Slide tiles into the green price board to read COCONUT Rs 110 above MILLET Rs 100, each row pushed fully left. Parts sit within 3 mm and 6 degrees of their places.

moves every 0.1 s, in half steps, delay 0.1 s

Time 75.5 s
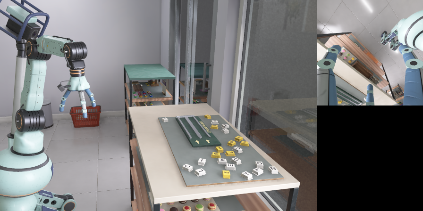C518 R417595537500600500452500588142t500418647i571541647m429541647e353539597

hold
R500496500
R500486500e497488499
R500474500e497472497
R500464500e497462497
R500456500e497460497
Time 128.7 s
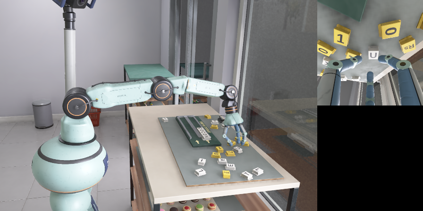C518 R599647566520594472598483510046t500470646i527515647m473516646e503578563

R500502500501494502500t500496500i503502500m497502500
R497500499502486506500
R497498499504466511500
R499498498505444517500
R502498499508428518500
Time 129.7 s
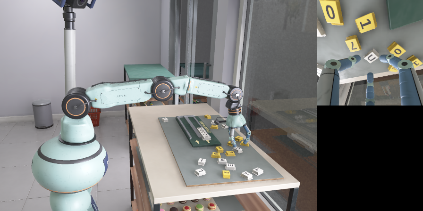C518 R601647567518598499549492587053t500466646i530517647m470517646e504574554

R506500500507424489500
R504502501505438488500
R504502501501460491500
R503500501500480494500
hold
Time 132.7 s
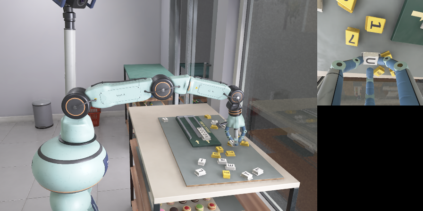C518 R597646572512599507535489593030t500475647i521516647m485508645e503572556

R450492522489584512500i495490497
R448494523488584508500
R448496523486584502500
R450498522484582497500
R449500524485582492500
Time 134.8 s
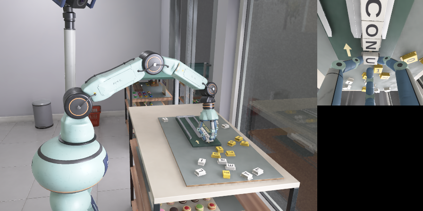C518 R568649583506596473595486472030t500474647i522515647m485508645e492550572

R497506524
R495502531t500506498i496494498
R495502531t500502500i499498500
R497502524t500499500i501500500m499501500
R499500511t500496500i503501500m497502500
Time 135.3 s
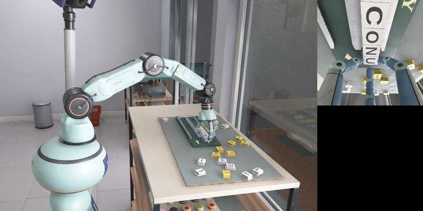C518 R567650590506596473595486472031t500474648i522516648m485508645e492552575

Rt500494499i504502499m495503500
R500500500t500489499i510503499m487507501
Rt500494499i508502499m488507501
Rt500498500i504500500m491506501
Ri500499500
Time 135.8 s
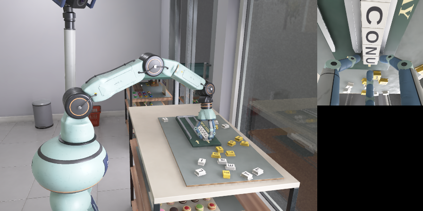C518 R567650591506596473595486472053t500464646i531518647m472516646e492552576

R500498500
R500492500
R500484500
R498470501
R492460500501498502500t500504500i497498500m502499501
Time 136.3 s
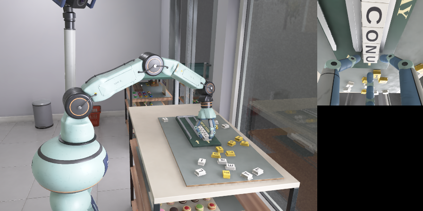C518 R567647591506596473595486472053t500465647i530518647m471517646e491550575

R474462504506494505500t500504499i495497499m503498500
R452472507509492508500t500503500i497498500m502499500
R421476510514488510500t500504499i496498499m504497499
R399482513518484511500t500500501i500500501m500499500
R389492514521484508500t500499500i501500500
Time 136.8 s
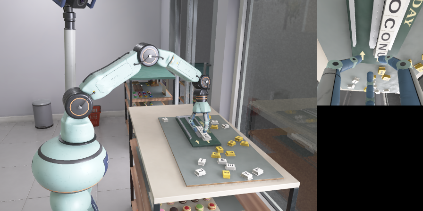C518 R553639593502598482598494479043t500470646i526515646m474515646e481533572

R389508514523486505500
R399518513520488504500m499501500
R417522509515492502500
R445518507509496501500
R474510504505498503500
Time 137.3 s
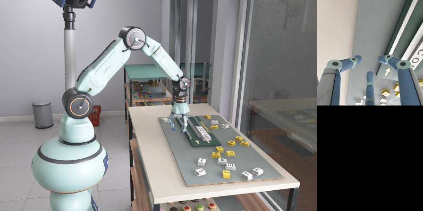C518 R527643596501600498599499490046t500469646i527515646m473515646e470520568

R492504502503498501500
hold
R500500500
hold
hold
B500502500
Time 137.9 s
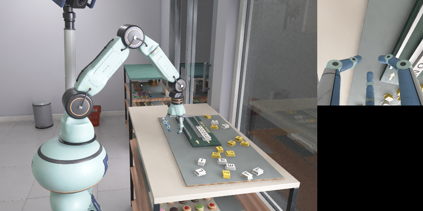C518 R525643597500600500600500491046t500469646i527515646m473515646e469520568

B500506500
B500511500
B501515500
B501519500
B501522500
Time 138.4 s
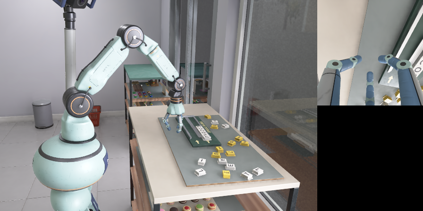C518 R524643603500600500600500491046t500469646i527515646m473515646e468520574

B501526500
B501529500
B501531500
B501533500
B501535500
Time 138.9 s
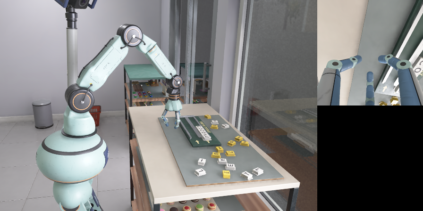C518 R521643619500600500600500491046t500469646i527515646m473515646e466520590

B501537500
B501537500
B501538500
B501537500
B501537500
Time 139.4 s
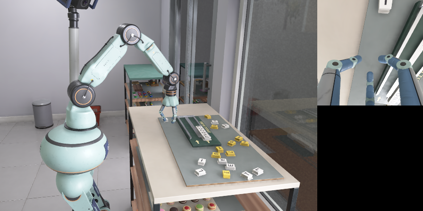C518 R518643639500600500600500491046t500469646i527515646m473515646e462520611

B502535500
B502534500
B501532500
B501529500
B501526500
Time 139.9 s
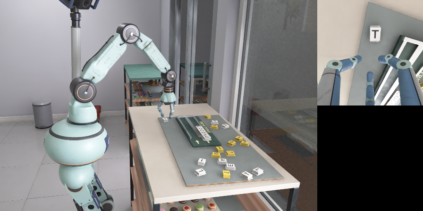C518 R515643657500600500600500491046t500469646i527515646m473515646e460520629

B500522500
B500519500
B501515500
B501511500
B500507500
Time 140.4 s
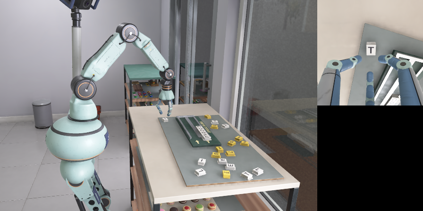C518 R514643667500600500600500491046t500469646i527515646m473515646e458520638

hold
hold
hold
hold
hold
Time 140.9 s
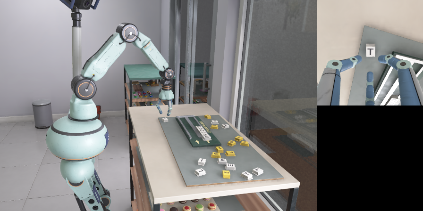C518 R513643667500600500600500491046t500469646i527515646m473515646e458520639

hold
hold
R500510500
R501522502
R499538503500502500500
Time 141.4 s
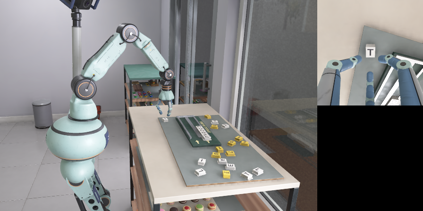C518 R513646667500600500600500491046t500469646i527515646m473515646e459521639

R499550503500504500500
R499542503
R500528500t500505500i495498500m504498500
R500514500t500511500i490495500m510495500
R500508500t500511500i490495500m510495500
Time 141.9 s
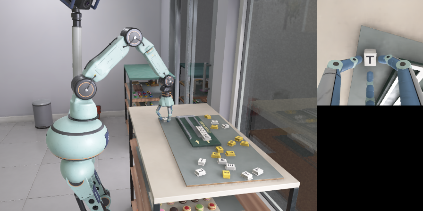C518 R513655668500600500599500489038t500474646i523513646m477514646e463526642

Rt500512500i490494500m510494500
Rt500499500i501500500m510494500
Rt500504497i495496497m502499498
Rt500505497i493494496m501500498
Rt500508498i492494497m501500498
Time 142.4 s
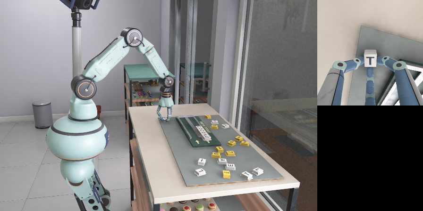C518 R513655668500600500599500489025t500477647i519513647m487508645e463526642

Rm501499499
R500496500i493493497
R500488500i494492497
R499474498
R501460497500502500500
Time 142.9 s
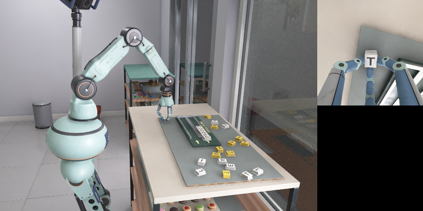C518 R513652668500600500599500489024t500478647i519514647m488507644e462524641

R510460484499512503500
R522470464497524505500
R539482437497540505500
R552488412496556508500
R560490397494566508500
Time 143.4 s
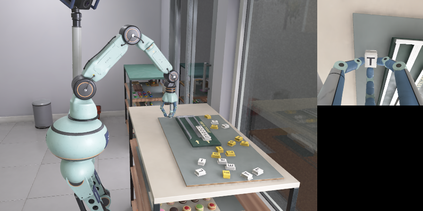C518 R521645655495600499592504460024t500478647i519514647m488507644e464523634

R563492392494566506500
R564494392493566504500
R563496392493566504500
R564498390494566502500i495490497
R564500392496564499500
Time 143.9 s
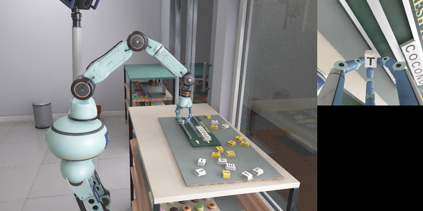C518 R541643622489599499544504410024t500478647i519513647m488507644e474531619

R564502390495564497500
R562504390494562495500
R562506390494562494500
R563510392496560493500
R559510400497554490500
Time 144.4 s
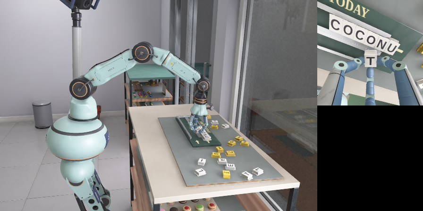C518 R556645595492600501491500400024t500478647i520513647m488507644e483545604

R551510410496546489500
R538506435496534489500
R522504462498520492500
R508502487499508496500
R503500497
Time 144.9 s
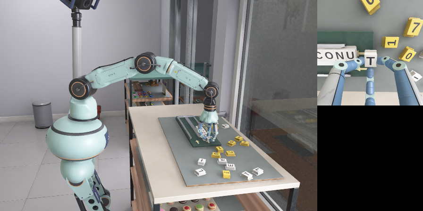C518 R565646580499600501464500407024t500478647i520513647m488507644e486554596

R502500499
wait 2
R501506502
R501512502499498498500
R501518502
R501522504498498501500
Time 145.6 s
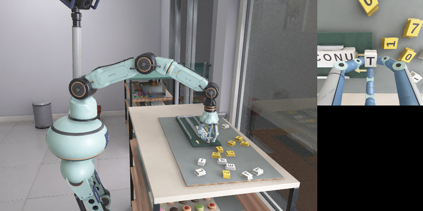C518 R566648580500600500465500406024t500478647i520513647m488507644e486554596

R500518508
R500510513
R497504524
R494502535
R494500540
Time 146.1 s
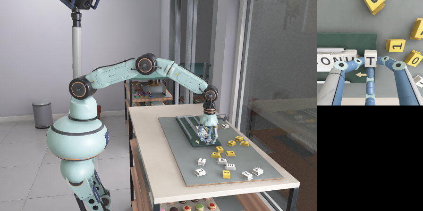C518 R565651584500600499466499406024t500478647i520513647m488507644e486554599

R493502538
R494502535
R494502533t500505498i495494498
R497502524t500502499i498498499
R498502513t500499500i501500500m499501500
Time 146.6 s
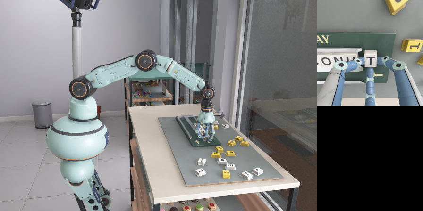C518 R564652594500600499466499406024t500478647i520514648m488507644e486551604

Rt500496500i503501500m497502500
Rt500494500i505502500m495503500
Rt500490499i509503499m489506501
Rt500493499i505501499m490506502
Rt500497500m492505502
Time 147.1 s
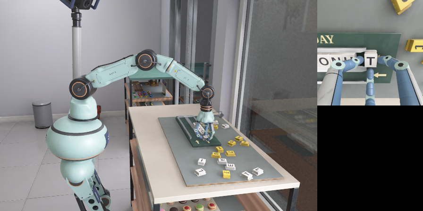C518 R563652594500600499466499406040t500470647i526516647m480512645e486551604

Rm495503501
Rm497501501
R500498500
R500490500
R500480500
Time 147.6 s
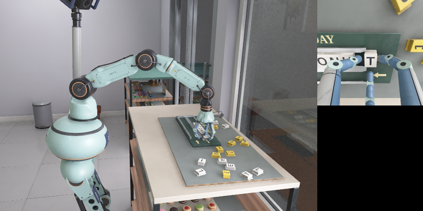C518 R563651594500600499466499406047t500469647i527516647m473515647e486551604

R504468499499498498500
R512460498497496497500
R534466496490492488500
R562476491483486478500
R592482486473476469500
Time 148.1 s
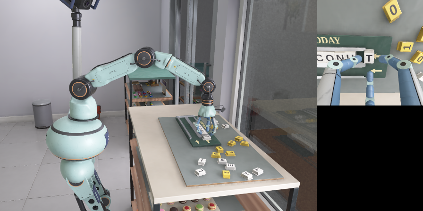C518 R569643594507600494470497405047t500469647i527516647m473515647e485549605

R612488484467470460500
R620502483467466456500
R622514481467464456500
R612526482470464457500
R591528488476468464500
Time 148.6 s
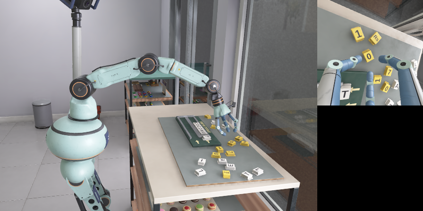C518 R603643588550583475496474404047t500469647i527516647m473515647e490562608

R562522491484478476500
R532512494491488486500
R512506498
hold
R502502499
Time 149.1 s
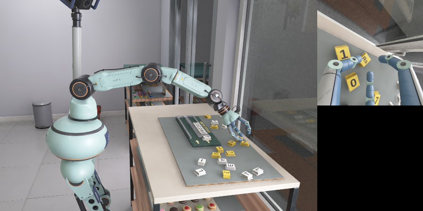C518 R612646587562575475503466406047t500469647i527516647m473515647e492569607

hold
hold
R504506499
R511514496
R521524493
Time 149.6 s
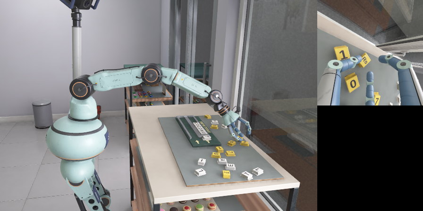C518 R613647587562574475503466406047t500469647i527516647m473515647e493573607

R527530492
R521528493
R509520495t500507500i495497500m505497500
R503510497t500513500i490494500m511494500
R502506499t500513500i490494500m511494500
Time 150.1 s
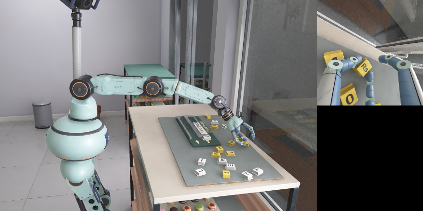C518 R618653585562575475503466406040t500473647i525515647m476514647e494588606

Rt500510500i489494500
Rt500503498i497498499m503497498
Rt500505497i497498498m507493496
Rt500505497m507492496
Ri499499498
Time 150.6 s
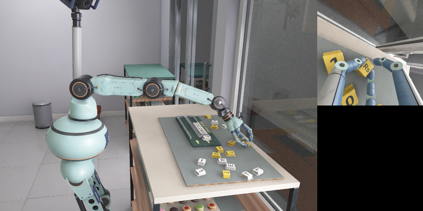C518 R618654585562574475503466406026t500479647i515509645m481514648e494589606

R500494500
R500486500
R498474501
R496466499501498504500
R482470497504492513500
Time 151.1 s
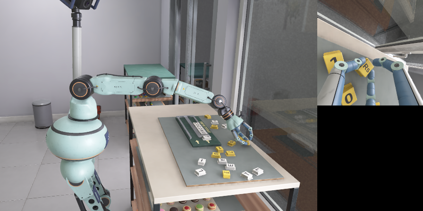C518 R618650585562575475503466406025t500479647i514508644m481514648e494584606

R470482497509484522500
R460486494514474525500
R454488494519464526500m506491496
R448488493519462519500
R444492495519466509500
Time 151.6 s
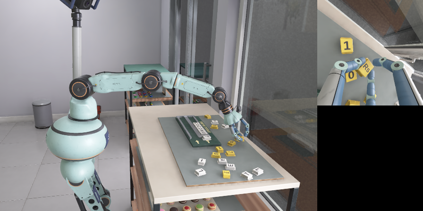C518 R608645584549587497530479407025t500479647i514508644m481514647e492573598

R442492495517470501500
R439494494515472495500
R439496494511478488500
R437498495506482486500
R438500496501486483500
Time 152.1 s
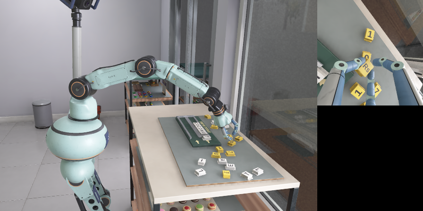C518 R592644583551584520552488415025t500478647i514508644m481513647e484551591

R441502498497490482500m505491497
R441504498490496482500
R441504498486498483500
R448506500486500488500
R458506499487502492500
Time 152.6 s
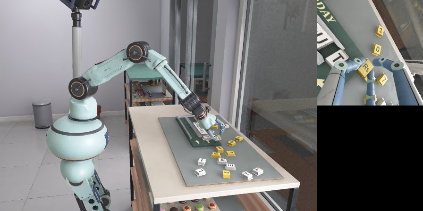C518 R576644582563575517553473420025t500478647i514508644m480513647e475537592

R473504500490502495500
R485502500493502498500
hold
R498502501
hold
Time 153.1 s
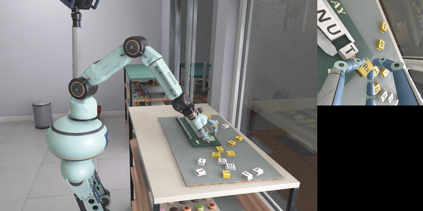C518 R571645582566574511551466421025t500478647i514508644m480513647e474534593

R500500500
hold
R502504499
R500510500500498500500
R500518500
R500522500
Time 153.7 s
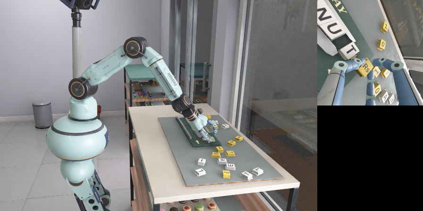C518 R571647582566574511551466421025t500478647i514508644m480513647e475535593

R499516504
R496510514
R495506525
R494502533
R493500538
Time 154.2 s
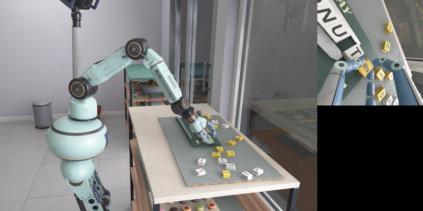C518 R570650587566574511551466421025t500478647i514508644m480513647e475536595

R493502538
R494502535
R495502531t500505498m504494498
R498500520t500502499m501498499
R498500507t500499500i501501500m499500500
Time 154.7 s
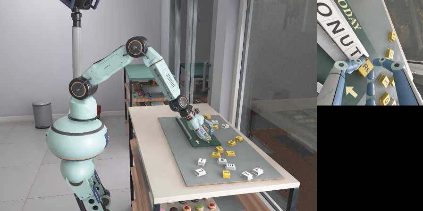C518 R568650595566574511551466421026t500478647i514508644m480513647e475534599

Rt500496500i503502500m498501500
R500502500t500494500i505503500m496502499
Rt500489499i509505501m492503499
Rt500489499i509505502m495502499
Rt500491500i507504502m498500500
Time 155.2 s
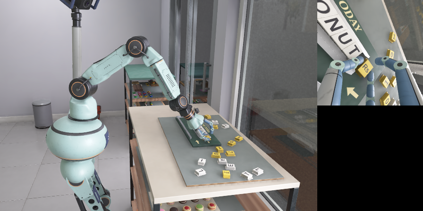C518 R568650595566574511551466421042t500470646i522513645m473516647e475534599

Rt500494500
Rt500495501i502502501
Ri502501501
hold
Rt500497502
R501500502
R501494502
R502484499500498500500
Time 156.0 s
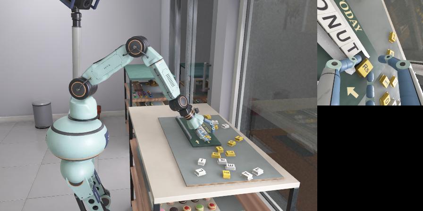C518 R568649595566574511551466421048t500466647i527515647m473516647e475534600

R503468501t500500501
R502460508497492499500t500500499i503502500m497501500
R505468530493474498500t500500499
R510478553490456495500
R516482579485434492500m499501500
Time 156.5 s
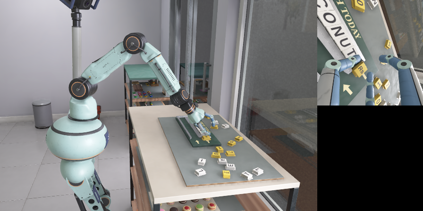C518 R569641602565574521565462434052t500465647i529517647m471517647e472530601

R520484596481418491500
R523486606479412492500
R523488606476412491500
R522492609474414491500
R522498610472416490500
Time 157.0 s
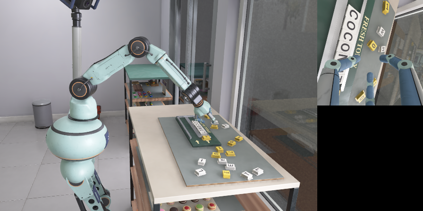C518 R574638631542577548586449508053t500465646i530517647m471517647e478537607

R523502612467418489500
R522506610465424488500
R523512612462428487500
R523518612459432483500
R520520611457438478500
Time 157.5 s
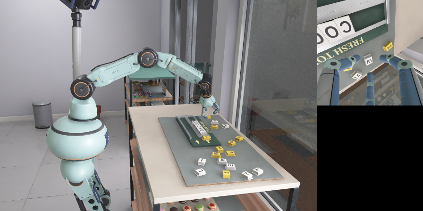C518 R580641665518591537542459581053t500465646i530517647m471517647e487555625

R518522612456444474500
R517522600460456473500
R513520582466468473500
R509512554478480477500
R505506528489490487500
